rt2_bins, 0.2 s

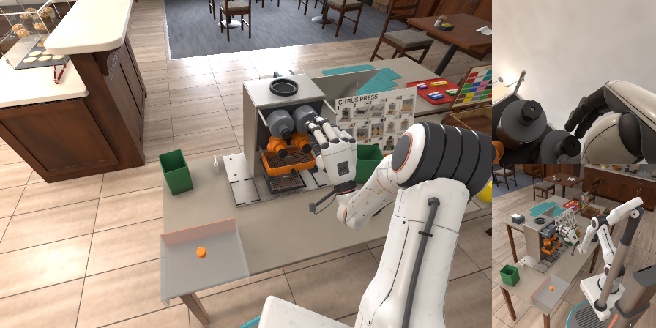R 665 182 320, 81 58 1, -11 13 98, 39, tips 21 37 176, 34 97 178, 9 97 178, -14 57 93, -30 56 84. Base. Camera 16 184 827, 63 23 -74, 34 -94 0

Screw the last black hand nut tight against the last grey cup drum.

0 128 128 128 81 95 131 182 128 128 128 128 128 128 128 128 128 128 128 128 128 128 128 128 128 128
